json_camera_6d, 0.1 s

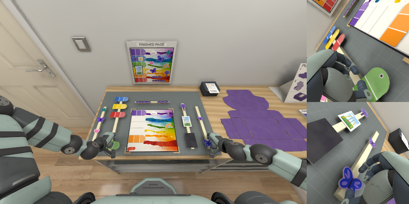R 323 239 636, 0 65 76, 0 -76 65, 24, tips 14 14 91, 13 65 92, 5 36 62, -8 34 56. L -234 236 643, 1 64 77, -10 76 -64, 7, tips 14 -26 88, 15 -53 88, 5 -38 53, -9 -36 47. Base. Head 0 50. Camera 683, 0 -65 -76
{"right": {"position": [0.323, 0.239, 0.636], "rotation": [-1.000, 0.000, -0.004, -0.003, -0.760, 0.650], "gripper": 0.024, "thumb": [0.014, 0.014, 0.091], "index": [0.013, 0.065, 0.092], "middle": [0.005, 0.036, 0.062], "ring": [-0.008, 0.034, 0.056]}, "left": {"position": [-0.234, 0.236, 0.643], "rotation": [0.995, 0.071, -0.074, -0.101, 0.765, -0.637], "gripper": 0.007, "thumb": [0.014, -0.026, 0.088], "index": [0.015, -0.053, 0.088], "middle": [0.005, -0.038, 0.053], "ring": [-0.009, -0.036, 0.047]}, "base": [0.000, 0.000, 0.000], "head": [-0.002, 0.868]}

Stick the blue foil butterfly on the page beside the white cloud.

{"right": {"position": [0.325, 0.239, 0.637], "rotation": [-1.000, -0.001, -0.005, -0.003, -0.760, 0.650], "gripper": 0.023, "thumb": [0.013, 0.014, 0.091], "index": [0.013, 0.064, 0.092], "middle": [0.005, 0.036, 0.062], "ring": [-0.008, 0.034, 0.056]}, "left": {"position": [-0.218, 0.224, 0.651], "rotation": [0.996, 0.061, -0.064, -0.088, 0.765, -0.638], "gripper": 0.017, "thumb": [0.014, -0.019, 0.090], "index": [0.014, -0.059, 0.092], "middle": [0.005, -0.037, 0.060], "ring": [-0.009, -0.034, 0.053]}, "base": [0.000, 0.000, 0.000], "head": [-0.001, 0.868]}
